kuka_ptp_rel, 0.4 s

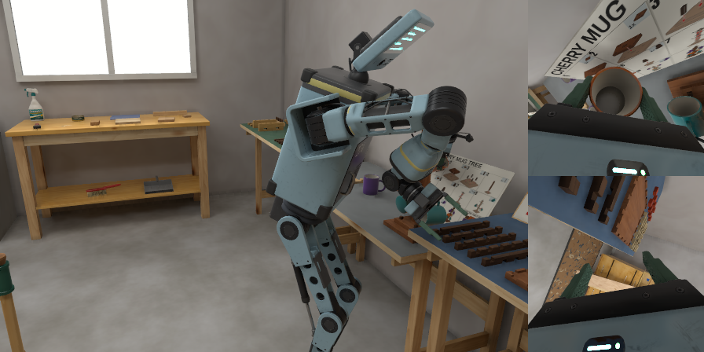R joints 124 10 -146 137 36 -102 47, 413 -202 231, 81 -34 -48, 56 25 79, 90. L joints 113 82 -107 121 70 -101 40, 342 493 246, -11 41 -90, -3 -91 -41, 78. Torso joints 474. Base. Camera 408 -1390 706, -43 85 -29, 89 45 0

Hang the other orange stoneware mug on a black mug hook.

L: PTP_REL {A1 -0.40, A2 -18.50, A3 -0.81, A4 -12.68, A5 12.14, A6 -2.66, A7 -14.11}
L: GRIP(67.8)
